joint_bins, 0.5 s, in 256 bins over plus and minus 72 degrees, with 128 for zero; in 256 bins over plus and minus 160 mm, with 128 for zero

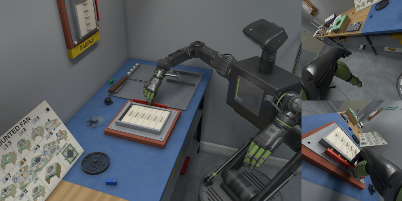R joints 117 101 -119 120 95 -38 -28, 421 -374 865, 33 0 -94, 74 62 26, 0, tips 15 37 124, 16 55 125, 7 44 66, -9 40 59, -20 38 54. L joints 102 87 -62 140 92 -93 53, 321 300 1001, 0 0 -100, -100 0 0, 96, tips 15 12 123, 21 -106 124, 4 -106 125, -13 -107 122, -28 -104 102. Torso joints 291. Base. Camera 976 776 1744, -36 -74 -56, -89 46 -3

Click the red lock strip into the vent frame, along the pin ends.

127 122 130 126 125 120 135 0 128 128 128 128 128 128 128 128 128 128 128 128 128 128 128 128 128 128 128 128 128 128 255 128 128 128 128 128 128 128 128 128 128 128 128 128 128 128 128 128 128 128
